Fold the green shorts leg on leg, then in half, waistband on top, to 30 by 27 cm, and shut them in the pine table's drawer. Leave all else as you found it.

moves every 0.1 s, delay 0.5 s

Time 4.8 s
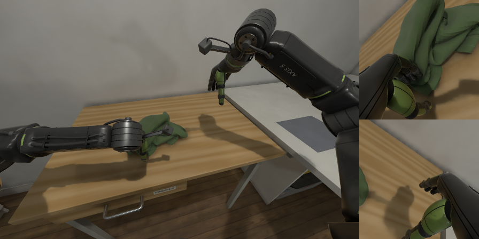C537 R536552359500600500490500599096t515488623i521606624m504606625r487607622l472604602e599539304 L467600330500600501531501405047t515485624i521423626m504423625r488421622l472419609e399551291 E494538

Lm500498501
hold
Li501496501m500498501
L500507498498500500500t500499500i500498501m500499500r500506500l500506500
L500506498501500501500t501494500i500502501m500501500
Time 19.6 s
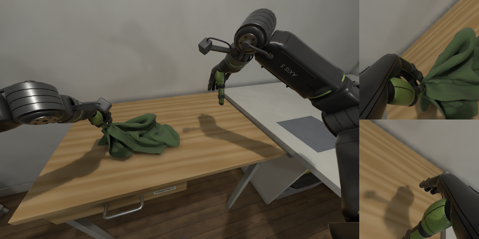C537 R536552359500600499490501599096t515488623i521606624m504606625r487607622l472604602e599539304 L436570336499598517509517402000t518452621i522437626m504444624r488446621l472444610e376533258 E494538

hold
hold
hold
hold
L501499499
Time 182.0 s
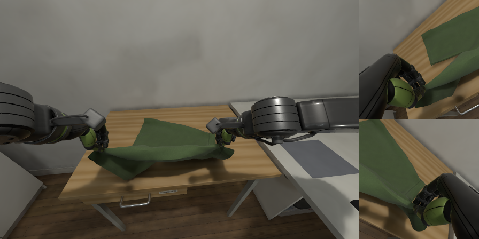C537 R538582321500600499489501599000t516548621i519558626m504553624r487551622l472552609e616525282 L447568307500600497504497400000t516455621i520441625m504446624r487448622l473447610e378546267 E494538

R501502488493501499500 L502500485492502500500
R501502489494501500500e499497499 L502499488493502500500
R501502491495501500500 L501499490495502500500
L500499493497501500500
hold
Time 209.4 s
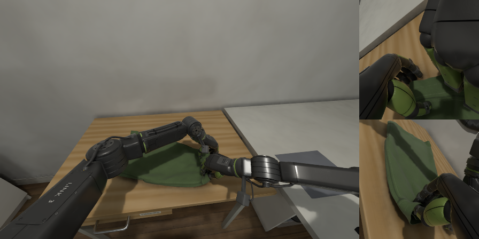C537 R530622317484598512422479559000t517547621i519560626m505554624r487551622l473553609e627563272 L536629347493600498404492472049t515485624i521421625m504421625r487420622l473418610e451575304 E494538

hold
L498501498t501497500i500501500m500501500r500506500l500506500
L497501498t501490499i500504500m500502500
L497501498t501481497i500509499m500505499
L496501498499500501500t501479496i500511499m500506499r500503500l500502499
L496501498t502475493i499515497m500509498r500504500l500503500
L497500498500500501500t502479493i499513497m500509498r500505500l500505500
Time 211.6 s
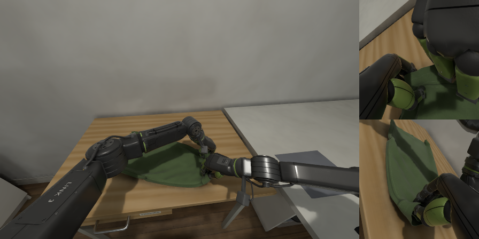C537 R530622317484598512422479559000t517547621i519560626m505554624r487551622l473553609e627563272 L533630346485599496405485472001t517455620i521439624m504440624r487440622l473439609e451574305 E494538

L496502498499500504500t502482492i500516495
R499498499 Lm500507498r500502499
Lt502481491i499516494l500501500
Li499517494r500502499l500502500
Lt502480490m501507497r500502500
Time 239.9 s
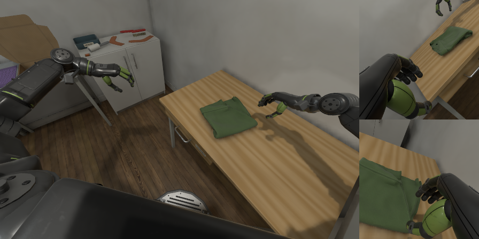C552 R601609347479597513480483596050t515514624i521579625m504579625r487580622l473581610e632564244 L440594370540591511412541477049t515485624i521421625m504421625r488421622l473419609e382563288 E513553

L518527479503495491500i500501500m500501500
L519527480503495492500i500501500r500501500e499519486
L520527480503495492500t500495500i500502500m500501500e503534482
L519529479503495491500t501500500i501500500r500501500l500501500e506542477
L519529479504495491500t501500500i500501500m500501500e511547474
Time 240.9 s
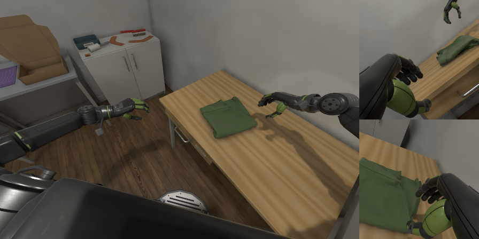C552 R601609348479597513480483596050t515514624i521579625m504579625r487580622l473581610e632564244 L459622350561574529433567468044t515482624i521423625m504423625r488423622l473420609e379581267 E513553

L526524489504497494500t500495500i500503500m500501500e544541475
L525523490504497494500t500499500i500501500l500501500e543534479
L524522491503497494500
L523520492503497495500m500501500r500501500
L522517494503497495500
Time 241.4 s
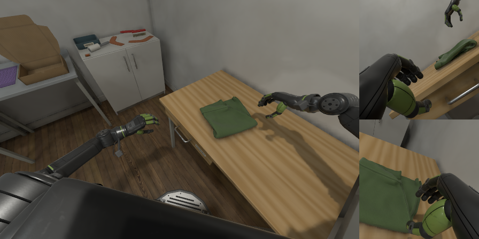C552 R601609348479597513480483596050t515514624i521579625m504579625r487580622l473581610e632564244 L470635343567564539445577469043t515482624i521424625m504424625r488424622l472422609e391603256 E513553

L520516495503497496500
L518514495502498496500
L515512496502498497500
L509507498501499498500
L503502499
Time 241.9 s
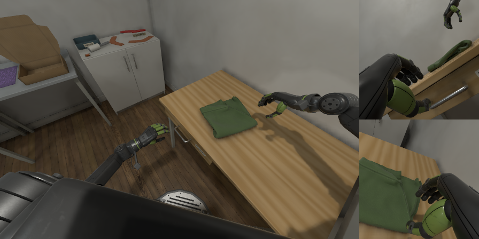C552 R601609348479597513480483596050t515514624i521579625m504579625r487580622l473581610e632564244 L485649338571553547456585471041t515481624i521425625m504425625r488425622l472423609e416621244 E513553

hold
hold
hold
hold
L498499499
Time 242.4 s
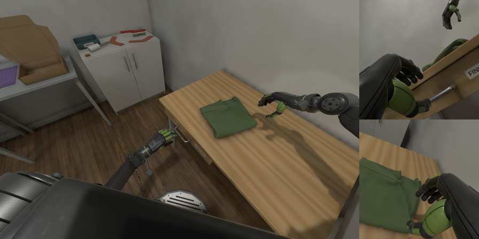C552 R601609348479597513480483596050t515514624i521579625m504579625r487580622l473581610e631564244 L493655337572547551462588473041t515481624i521425625m504426625r488425622l472423609e425625243 E513553

L497499500
hold
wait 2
L504503503t500498500i500501500r500501500l500501500
L509507506t500493499i500503500m500502500r500502500l500503500
L513510509t500496500i500502500m500501500
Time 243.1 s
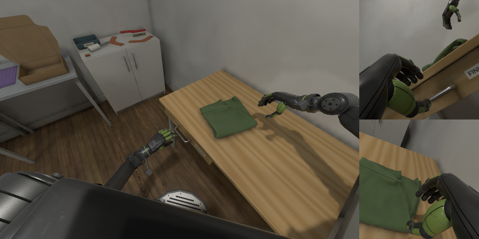C552 R601609348479597513480483596050t515514624i521579625m504579625r487580622l473581610e631564244 L492655337572547551462588472041t515481624i521425625m504426625r488425622l472423609e425625243 E513553

L515512511t501490498i500505499m500503499r500503500l500503500e514503517
L516513512t500499500i500502500m500501500r500502500e516503519
L515513512t500494499i500504500m500503500r500502500e517503518
L514511510t499502500i500499500m500500501l500501500e516503515
L511508508t500495500i500503500m500502500e512502512
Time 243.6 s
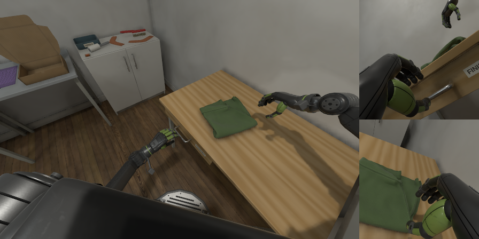C552 R601609348479597513480483596050t515514624i521579625m504579625r487580622l473581610e631564244 L496658339572547551462588472034t515477624i521427625m504427625r488427622l472425609e429626246 E513553

L505504504t500505501i500499500m500501500
Lm500501500
L499499499
L499499499t500498500i500503500m500504500r500504500l500504500
Lt500492499m500502500
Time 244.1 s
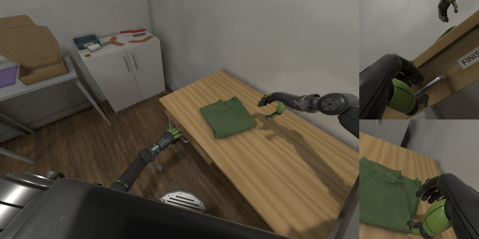C552 R601609348479597513480483596050t515514624i521579625m504579625r487580622l473581610e631564244 L504664345572547551462588473028t515472623i521430625m504429625r488429622l472427609e437628255 E513553

Lt500497500m500503500
Lt500491498i500504499m500503499
Lt500498501i500504500m500505500r500504500l500505500
hold
Lt500503501i500500501m500500501
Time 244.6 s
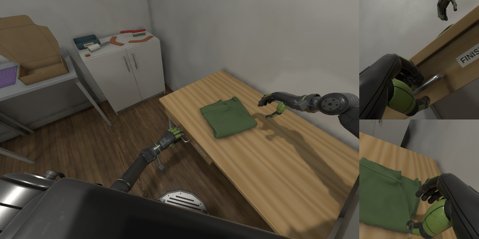C552 R601609348479597513480483596050t515514624i521579625m504579625r487580622l473581610e631564244 L505665345572547551462588473026t515473624i521432625m504432625r488432622l472430609e438628255 E513553

Lt501492498i500504499m500502499l500501500
Lt500496500i500504500m500505500r500505500l500504500
Li500504500
Lt499503501i500501501m500501501r500505500l500504500
Lt500491497i500504499m500502499r500501500l500501500
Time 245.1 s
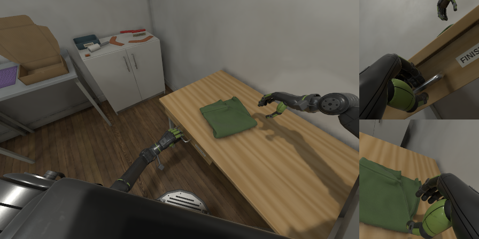C552 R601609348479597513480483596050t515514624i521579625m504579625r487580622l473581610e631564244 L505665345572547551462588472017t515469625i521437625m504437625r488436622l472435609e437628255 E513553

Lt501483494i499508497m500504498r500505500l500505500
Lt503475490i499512495m500507497r500504499
Lt503473488i499514494m500507497r500506498
Lt503473488r501507497
Li500514495m501507497
Ll500502499
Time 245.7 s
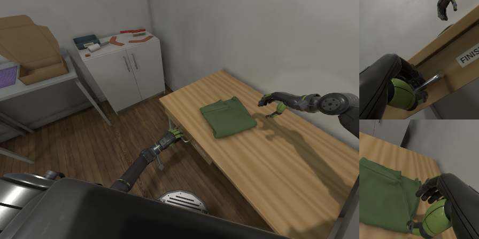C552 R601609348479597513480483596050t515514624i521579625m504579625r487580622l473581610e631564244 L505665345572547551462588472007t515464624i521442625m504441625r488441622l473439609e437628255 E513553

hold
hold
hold
L493498495
L488498492
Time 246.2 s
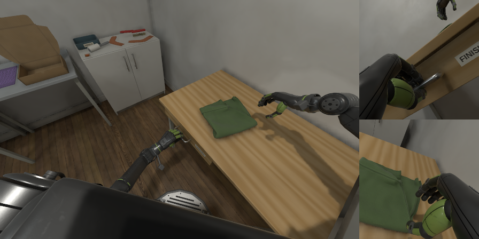C552 R601609347479597513480483596050t515514624i521579625m504579625r487580622l473581610e631564244 L505665345572548551461588473001t515460623i521444624m504444624r488443622l473444609e438628255 E513553

L484499489
L483499487
L481499486
L479498485
L477498484
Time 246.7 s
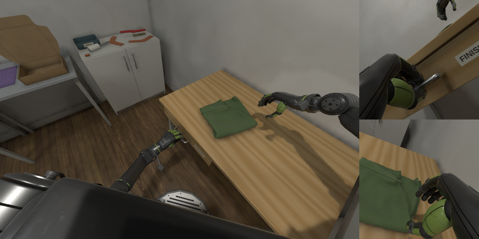C552 R601609347479597513480483596050t515514624i521579625m504579625r487580622l473581610e631564244 L503665344572547551461588473000t515460623i522445624m505445624r488444622l472444609e436627254 E513553

L476498483e491497483
L475498482
L475498481m500504498l501502500
L474498481
L473498481
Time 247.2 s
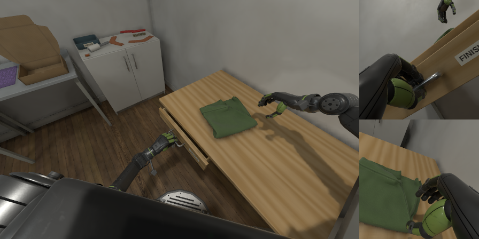C552 R601609347479597513480483596050t515514624i521579625m504579625r487580622l473581610e631564244 L493666337571547551461588473000t515460623i522445624m505445624r488444622l472444609e431626247 E513553

L474498481
L474498481e494495484
L474498481e495496484
L475498482
L477498483
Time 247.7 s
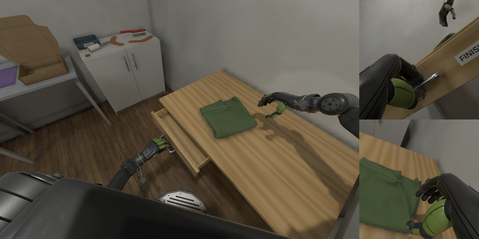C552 R601609347479597513480483596050t515514624i521579625m504579625r487580622l473581610e631564244 L482666330571547552461588473000t515460623i522445624m505445624r488444622l473444609e427625240 E513553

L478498484
L480498485
L482498486
L484498488
L486498490i498511495m500503499r500506497l501502499
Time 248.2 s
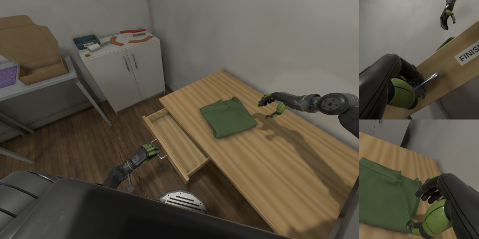C552 R601609348479597513480483596050t515514624i521579625m504579625r487580622l473581610e631564244 L469666320571547552461588473000t515460623i522445624m505445624r488444622l473444609e422622231 E513553

L491497493
hold
hold
hold
L495498497t503480491i500508497m500501499
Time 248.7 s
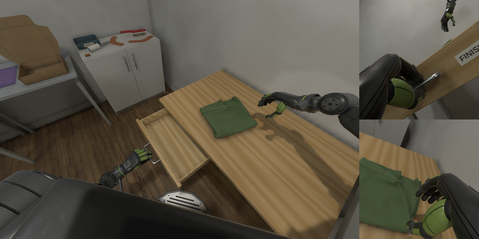C552 R601609348479597513480483596050t515514624i521579625m504579625r487580622l473581610e631564244 L461666314571547552461588473000t515460623i521445624m505445624r488444622l473444609e419619228 E513553

L492498495t503483493i500506498r501505498l501501500
L490498493t502485494i500505498m499500500e501499496
L489498492t502487495i500505498e502499495
L488498491t501488495i500504498r501505498e499498495
L486498490t501489496m501500500
L486498490i500504499r501504498
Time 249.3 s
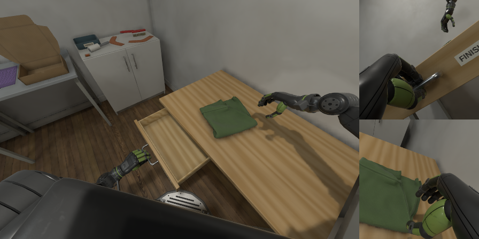C552 R601609348479597513480483596050t515514624i521579625m504579625r487580622l473581610e631564244 L459666313571547552461588473000t515460623i520445624m504445624r487444621l473444609e418619227 E513553

L486498490t501490496i500503499
L486498490
L486499490m499500500
L487499490t501490497
L488499491m500501499
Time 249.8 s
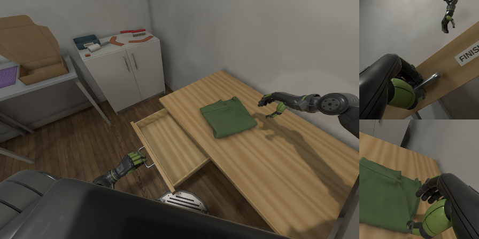C552 R601609348479597513480483596050t515514624i521579625m504579625r487580622l473581610e632564244 L454666309571547552461588473001t515461623i520444624m504444625r488444622l473444609e418618225 E513553

L489499492m500502499
L491499494t501489496i500504499
L494499496
hold
hold
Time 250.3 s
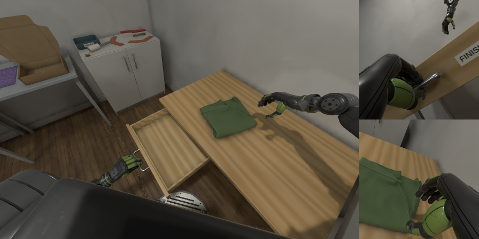C552 R601609348479597513480483596050t515514624i521579625m504579625r487580622l473581610e632564244 L448666305571547552461588473002t515461623i520444624m504444625r488444622l473444609e416616223 E513553

Ll500501499
hold
L496499497
L494499495t501490497
L492499494
L491498494r500504498l500501500
L491499493t501489496m500502499
L490499493
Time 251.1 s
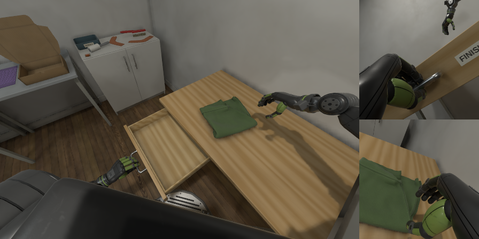C552 R601609348479597513480483596050t515514624i521579625m504579625r487580622l473581610e632564244 L446666304572547552461588473001t515460623i521444625m504444624r488443622l473444609e415616223 E513553

L489499493e501500498
L489498492e503501497
L489498492
L488499492
L488499492
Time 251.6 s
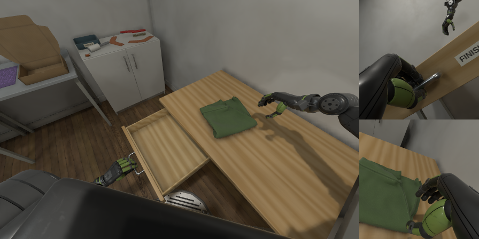C552 R601609348479597513480483596050t515514624i521579625m504579625r487580622l473581610e632564244 L443666302572547552461588473001t515461624i521444625m504444624r488443621l472444609e414615222 E513553

L489498492
L489498492t500489496
L489499493
L490499493
L491498494
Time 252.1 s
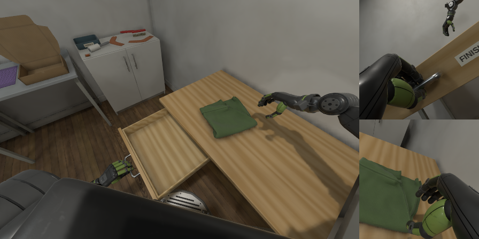C552 R601609348479597513480483596050t515514624i521579625m504579625r487580622l473581610e632564244 L438666298572547552462588473001t515460623i521444625m504444624r488443621l473444609e414615221 E513553

L492498495
L493499495
hold
L497498498
hold
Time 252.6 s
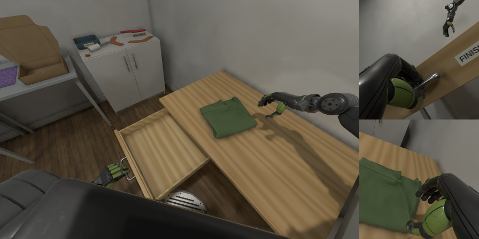C552 R601609348479597513480483596050t515514624i521579625m504579625r487580622l473581610e632564245 L434666295572547552461588473001t515460623i521444625m504444624r488443621l472444609e412613221 E513553

hold
Lt500494498i500502499r500502499
Lt499500500i500501500m500501500r500501500l500500501
Lt500502500i500498500m500498500r500498500l500498500
Lt500503500i500496500m500496500r500496500
Li500497500l500497499
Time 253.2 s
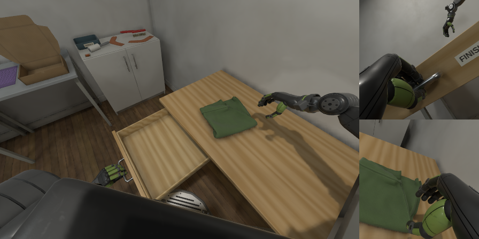C552 R601609348479597513480483596050t515514624i521579625m504579625r487580622l473581610e632564245 L432666293572547552461588473002t515461624i521444625m504444624r487443622l472444609e412613221 E513553

hold
Li500501500
Li500501500
Lt500505500i500496500m500496500r500496500l500493501
Lt500506500
Lm500496501
Lt500503501i500498501l500498500
Lt500505501i500495501m500496501r500496500l500496500
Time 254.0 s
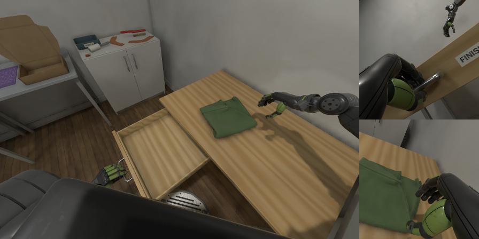C552 R601609348479597513480483596050t515514624i521579625m504579625r487580622l473581610e632564245 L432666293572547552462588473008t515464624i521441625m504440624r487439622l473440608e412613221 E513553

hold
Li500497500
hold
hold
hold
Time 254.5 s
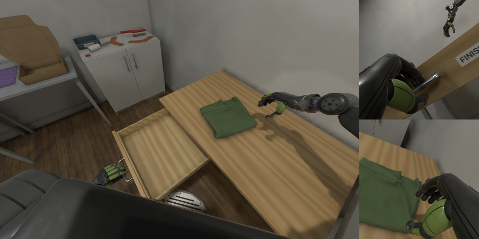C552 R601609348479597513480483596050t515514624i521579625m504579625r487580622l473581610e632564245 L432666293572547552462588473021t514471624i521435626m504435625r487435622l473433609e412613221 E513553

hold
hold
Lt501504500i500496500m500496500r500497500l500496500
hold
Lr500497500
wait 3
L496498497t500501500i500499500m500499500r500499500l500499500
L490494492
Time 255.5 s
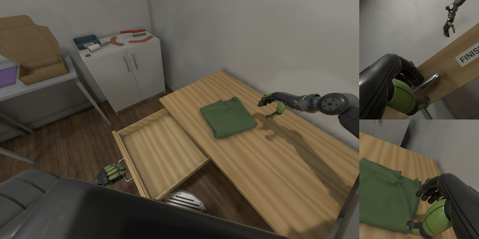C552 R601609348479597513480483596050t515514624i521579625m504579625r487580622l473581610e632564245 L432666293572547552462588473033t515477625i521429626m504429626r487429622l473426609e412613221 E513553

L485491489t500502500i500498500m500498500r500498500l500498500
L483490488
L486488490t500502500i500498500m501498500r500498500l500498500
L491486495499500500500
L495483500498500502500t500502500i500498500m500498500r500498500l500498500
L497479504498498503500e500490484
L497475508497498504500t500503500i500498500m500498500r500498500l500498500e507493483
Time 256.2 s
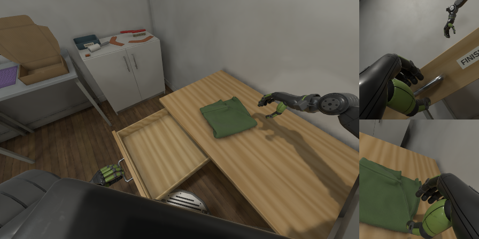C552 R601609348479597513480483596050t515514624i521579625m504579625r487580622l473581610e632564245 L427663290571547552462588473037t515479625i521427626m503427626r487427622l473425609e410610218 E513553

L496471512496497504500e509496485
L495469516496497505500t500503500i500498500m500498500r500498500l499498500
L494468518497497505500
L494469519497497505500t500502500i500498500m500497500r500497500l500497500e495493495
L495473519496497505500
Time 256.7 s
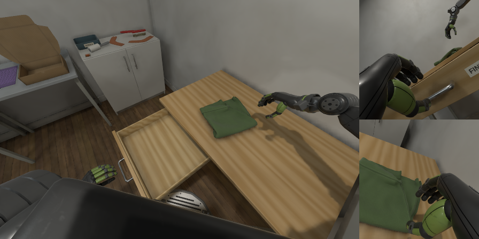C552 R601609348479597513480483596050t515514624i521579625m504579625r487580622l473581610e632564245 L423654289569551551459586470041t515481625i521425626m504425626r487424622l473422609e409606211 E513553

L497478519496496505500t500502500i500498500
L499483518496496505500e500500500
L503487518495495504500t500502500i500498500m500499500r500499500l500499500e504504501
L509488521495494504500
L515488524495494505500m500498500r500498500l500499500
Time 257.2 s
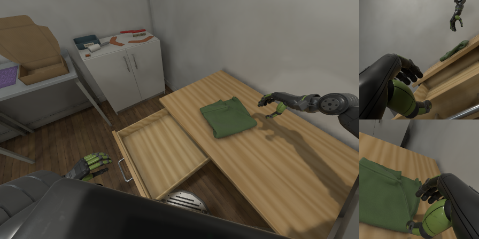C552 R601609348479597513480483596050t515514624i521579625m504579625r487580622l473581610e632564245 L420638298561561550453579461048t515485625i521422626m504422626r487421622l473419609e408601207 E513553

L520489527495494505500i500499500
L525490529494494505500t500501500i500499500l500499500e485494509
L529490532494493505500e478491515
L532492532495493505500t500502500i500498500m500499500r500499500l500498500e472488522
L533493532495494505500e464482532
